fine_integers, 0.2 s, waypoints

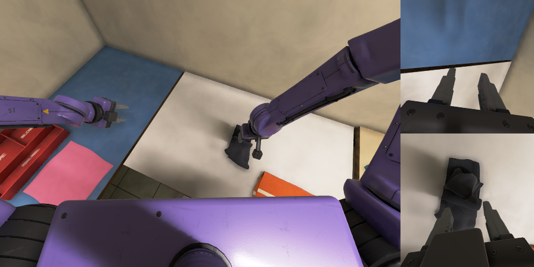R 381 -201 862, 17 -4 -98, 2 -100 4, 56. L 474 303 920, 52 -25 -82, 74 -35 57, 42. Base. Camera 112 0 1461, 44 -1 -90, -2 -100 0
38075,-20057,86223,30879,442,2624,5629,47370,30255,91957,21840,13894,4343,4170,0,0,0

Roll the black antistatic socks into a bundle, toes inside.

36114,-19063,85601,30484,6210,1760,5629,47400,30231,91923,21843,13898,4342,4170,-4,1,-3
